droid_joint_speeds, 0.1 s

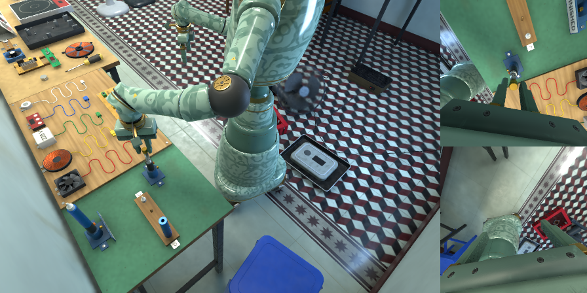R joints 4 -3 -4 108 51 -141 57, 355 -208 873, 0 0 -100, 0 -100 0, 110. L joints 32 75 -47 97 101 -89 144, 374 475 954, 0 0 -100, 99 15 0, 25. Torso joints 443. Base. Camera 88 982 1625, 5 -62 -78, -100 -8 0

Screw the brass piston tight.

[0.00, 0.00, 0.00, 0.00, 0.00, 0.00, 0.00, 0.00, 0.00, 0.00, 0.00, 0.00, 0.00, 0.00, 0.00, 0.77, 0.000, 0.000, 0.000, 0.00]
